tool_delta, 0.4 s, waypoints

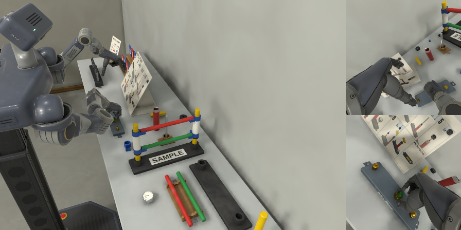R -334 961 1284, 0 100 0, 75 1 66, 17, tips 15 24 124, 15 70 125, 6 44 74, -10 40 66, -22 39 59. L -312 667 1311, 0 100 0, -93 0 -38, 96, tips 15 12 123, 24 -105 124, 6 -106 125, -10 -40 78, -22 -38 80. Base. Camera 1012, 1 59 81, 100 -2 0

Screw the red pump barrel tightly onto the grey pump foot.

R500499496500500500499t500499500i500500500m500500500r500500500l500500499 L500500500t500500500i500500500m500500500r500500488l501499479 B500500500
